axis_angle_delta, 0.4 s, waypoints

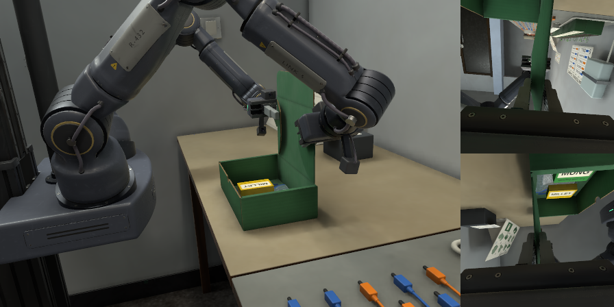R 508 -232 965, 0 87 -50, -100 0 0, 7. L 514 -65 994, -2 -100 -7, 100 -2 0, 19. Base. Camera 179 -904 1173, 22 93 -29, 97 -25 -8

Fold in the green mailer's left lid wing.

right position: 0.0 0.1 0.0; rotation: 0.28 -0.22 0.93 0.3; gripper: 4.7
left position: 0.0 -0.3 0.0; rotation: 0.20 -0.14 0.97 0.2; gripper: 0.0
base: 0.0 0.0 0.0
